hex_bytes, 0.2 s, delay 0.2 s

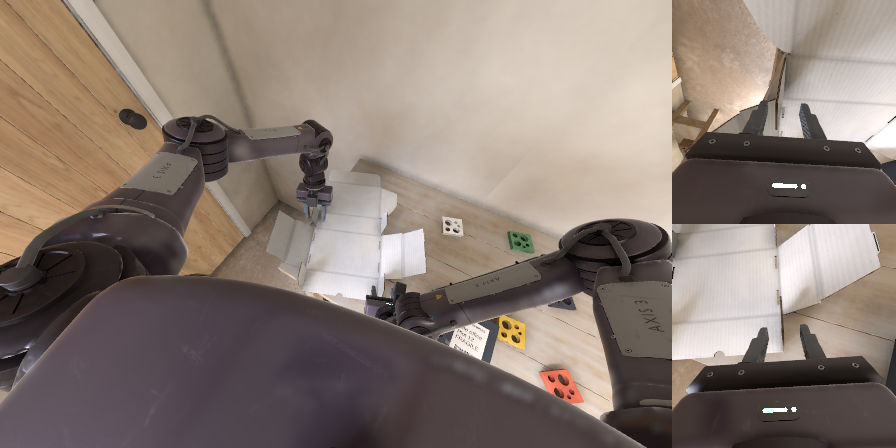R 137 662 160, 9 75 66, 99 0 -14, 45. L -72 666 423, -4 96 -28, 99 -1 -16, 45. Base. Camera 1499, 0 86 51, 100 0 0

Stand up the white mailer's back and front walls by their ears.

8008008008008008009718A68078047FF7997EA966800800800
